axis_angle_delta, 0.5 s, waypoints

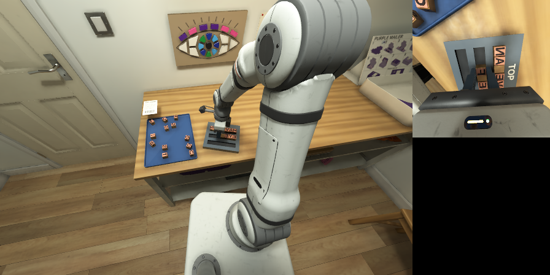R 449 103 43, 0 1 -100, 99 -14 0, 23. Camera -3 152 620, 59 2 -80, 3 -100 0

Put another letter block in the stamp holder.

position: 0.0 0.0 -0.4; rotation: 0.07 -0.19 0.98 0.3; gripper: 3.8
